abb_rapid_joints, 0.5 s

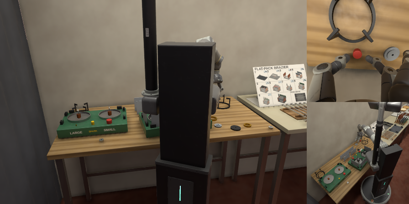R joints -4 80 -16 38 -138 -77 71, 809 -5 52, -2 3 -100, -54 84 4, 45, tips 0 -35 176, 30 124 157, 0 33 178, -30 125 157. Torso joints 908. Base. Camera -921 -193 656, 87 35 -36, 36 -93 -3
MoveAbsJ [-4.4,80.3,-16.5,37.8,-138.4,-76.5,71.2], vmax, fine, tool0;
g_MoveTo 44.8;
Set_thumb [0.0,-35.2,175.7];
Set_index [30.3,124.2,157.1];
Set_middle [0.0,32.9,178.3];
Set_ring [-30.3,124.6,156.8];
Set_torso [908.0];
Set_base [0.0,0.0,0.0];

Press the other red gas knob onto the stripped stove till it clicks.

MoveAbsJ [-4.2,83.5,-16.9,35.2,-138.0,-75.8,71.1], vmax, fine, tool0;
g_MoveTo 45.0;
Set_thumb [0.0,-34.9,175.6];
Set_index [30.3,124.4,156.9];
Set_middle [0.0,33.0,178.2];
Set_ring [-30.3,124.9,156.6];
